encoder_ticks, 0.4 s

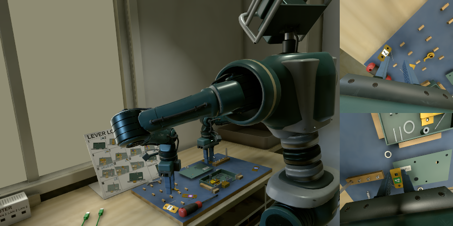R joints 56 23 -76 87 -121 88 60, 456 -80 68, 0 -1 -100, 0 100 -1, 25. L joints 68 63 -98 119 -113 71 95, 351 260 85, 0 0 -100, 57 -82 1, 35. Torso joints 486. Base. Camera -350 806 550, 76 -62 -19, -64 -77 -7
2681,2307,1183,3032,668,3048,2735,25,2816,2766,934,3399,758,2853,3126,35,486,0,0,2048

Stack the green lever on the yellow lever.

2702,2282,1093,3122,676,3037,2434,16,2816,2766,934,3399,758,2853,3126,34,486,0,0,2048
